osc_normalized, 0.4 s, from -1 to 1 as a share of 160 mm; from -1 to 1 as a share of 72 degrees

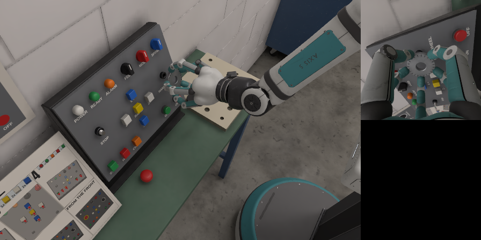R 645 213 223, 92 -1 -40, -11 95 -28, 52, tips 0 -34 146, 32 -10 146, 20 27 146, -19 28 146, -32 -10 146. Base. Camera 341 665 831, 30 -47 -83, -82 -58 4

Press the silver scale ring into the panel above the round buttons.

[0.082, -0.023, -0.019, 0.004, -0.011, 0.002, 0.54, 0.000, 0.000, 0.000, 0.000, 0.000, 0.000, 0.000, 0.000, 0.000, 0.000, 0.000, 0.000, 0.000, 0.000, 0.000, 0.000, 0.000, 0.000]
